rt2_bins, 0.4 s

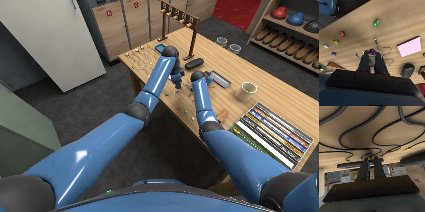R 766 -335 18, 56 -55 -62, 70 71 0, 17. L 654 -117 87, 6 -28 -96, 100 9 3, 20. Camera 101 -1 686, 56 -1 -83, -1 -100 0

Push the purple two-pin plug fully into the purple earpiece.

0 128 128 127 128 127 128 255 128 128 128 128 128 128 255
